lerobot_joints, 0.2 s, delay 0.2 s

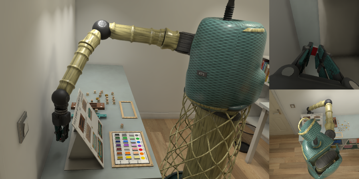R joints 100 41 41 80 -72 -50 -4, 821 -397 87, 0 0 -100, -54 84 0, 18. Torso joints 833. Base. Camera 1267 560 799, -66 -65 -37, -73 68 9
{"j1.pos": 99.6, "j2.pos": 41.2, "j3.pos": 40.5, "j4.pos": 80.0, "j5.pos": -71.7, "j6.pos": -49.5, "j7.pos": -3.8, "grip.pos": 16, "t1.pos": 832.8, "forward.pos": 0.0, "left.pos": 0.0, "turn_left.pos": 0.0}

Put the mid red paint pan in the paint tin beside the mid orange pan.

{"j1.pos": 100.6, "j2.pos": 42.5, "j3.pos": 41.8, "j4.pos": 81.9, "j5.pos": -73.2, "j6.pos": -51.3, "j7.pos": -20.3, "grip.pos": 0, "t1.pos": 831.5, "forward.pos": 0.0, "left.pos": 0.0, "turn_left.pos": 0.0}
